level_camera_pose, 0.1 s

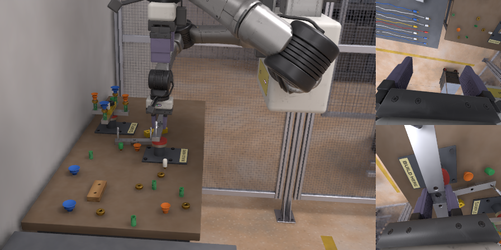R -85 607 1392, 0 100 0, -100 0 6, 28. L -46 204 864, 0 100 0, 4 0 100, 94. Base. Camera 1592, 1 40 92, 100 -4 0
R479652598500600500400500506028 L488551466500600500504500600094 B500500500

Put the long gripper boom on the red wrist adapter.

R479655598500600500400500506001
